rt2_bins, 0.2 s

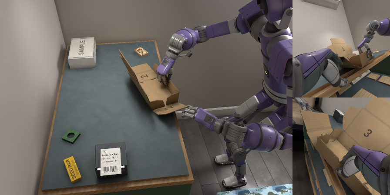R 546 -58 917, -7 1 -100, 81 58 -5, 0, tips 22 38 124, 20 50 125, 5 46 121, -11 42 119. L 472 198 926, 38 -64 -67, -71 26 -66, 50, tips 15 -14 124, 21 -79 125, 4 -79 125, -12 -80 122. Base. Camera 772 963 1796, -9 -72 -69, -99 12 0

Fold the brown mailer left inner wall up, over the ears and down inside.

0 128 128 128 128 128 128 255 128 128 128 128 128 128 128 128 128 128 128 128 133 127 134 152 100 116 123 128 128 128 128 129 129 128 128 128 128 128 128 128 128 128
